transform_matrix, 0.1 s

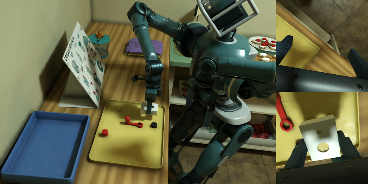R 360 -10 919, 1 1 -100, -52 -86 -1, 57. L 317 270 1090, 0 0 -100, 0 100 0, 110. Base. Camera 888 940 1758, -36 -74 -57, -92 39 7
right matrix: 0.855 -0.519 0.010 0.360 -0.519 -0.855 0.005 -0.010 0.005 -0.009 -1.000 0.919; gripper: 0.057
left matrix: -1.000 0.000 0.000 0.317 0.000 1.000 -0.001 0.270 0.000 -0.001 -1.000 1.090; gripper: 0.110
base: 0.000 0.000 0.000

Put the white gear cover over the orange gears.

right matrix: 0.908 -0.418 0.009 0.362 -0.418 -0.908 0.006 -0.047 0.005 -0.009 -1.000 0.952; gripper: 0.047
left matrix: -1.000 0.000 0.000 0.317 0.000 1.000 0.000 0.270 0.000 0.000 -1.000 1.089
